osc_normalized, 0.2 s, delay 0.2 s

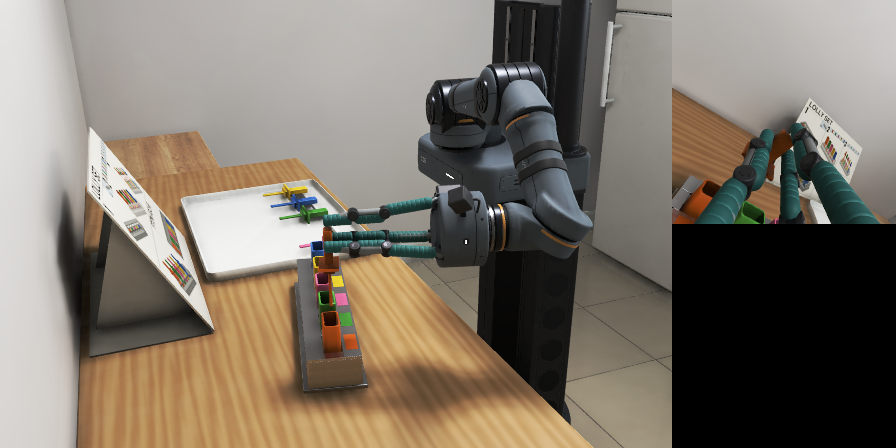R 527 497 211, 95 -30 -1, -2 -8 100, 25. Base. Camera 771 1317 568, -27 -89 -37, -95 30 -4

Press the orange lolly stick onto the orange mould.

[0.003, 0.007, -0.006, 0.000, 0.000, 0.000, 1.00, 0.000, 0.000, 0.000]
